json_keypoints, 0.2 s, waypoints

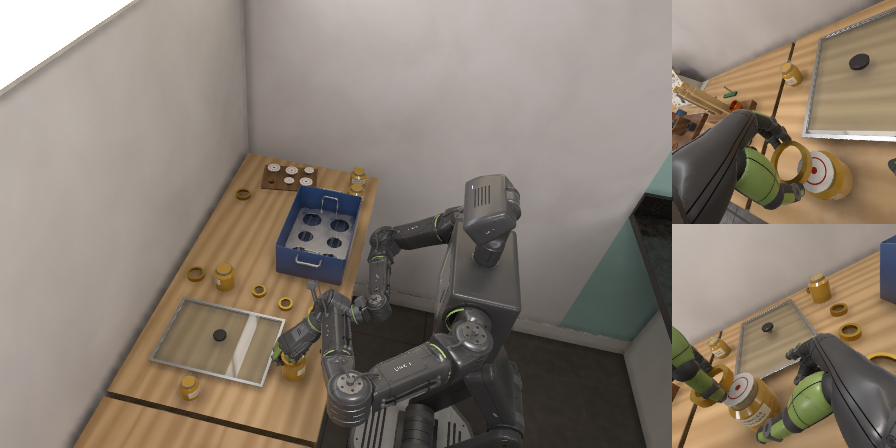R 436 111 86, 43 75 -50, 86 -50 -1, 66, tips 15 -9 124, 15 100 125, 6 43 74, -10 40 66, -21 39 59. L 464 205 124, 0 0 -100, -80 -61 0, 51, tips 15 -12 124, 24 -78 125, 6 -78 126, -10 -42 56, -22 -42 51. Base. Camera 281 967 1348, 10 -73 -68, -97 -21 9
{"right": {"points": [384.2, 21.1, 146.7, 398.5, 132.8, 86.8, 473.1, 89.6, 86.0], "thumb": [14.7, -9.3, 123.7], "index": [15.2, 100.5, 125.4], "middle": [6.0, 43.4, 74.1], "ring": [-10.2, 40.5, 65.5], "little": [-21.2, 38.7, 59.1]}, "left": {"points": [463.8, 205.0, 244.2, 435.3, 183.6, 124.2, 491.8, 226.6, 124.1], "thumb": [15.3, -11.7, 124.5], "index": [24.3, -77.9, 125.5], "middle": [6.3, -77.6, 125.6], "ring": [-10.4, -42.3, 55.9], "little": [-22.0, -41.8, 50.9]}, "base": [0.0, 0.0, 0.000]}

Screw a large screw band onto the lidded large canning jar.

{"right": {"points": [376.3, 28.9, 123.7, 392.8, 143.7, 70.7, 467.6, 100.2, 70.3], "thumb": [14.7, -9.5, 123.6], "index": [15.4, 102.3, 124.5], "middle": [6.0, 43.4, 73.5], "ring": [-10.3, 40.4, 65.6], "little": [-20.7, 38.5, 58.5]}, "left": {"points": [463.7, 204.9, 244.7, 441.2, 188.1, 124.7, 485.9, 222.1, 124.7], "thumb": [17.3, -43.3, 117.6], "index": [22.5, -61.3, 122.7], "middle": [6.0, -60.7, 121.2], "ring": [-10.6, -42.6, 55.8], "little": [-21.3, -41.0, 51.6]}}
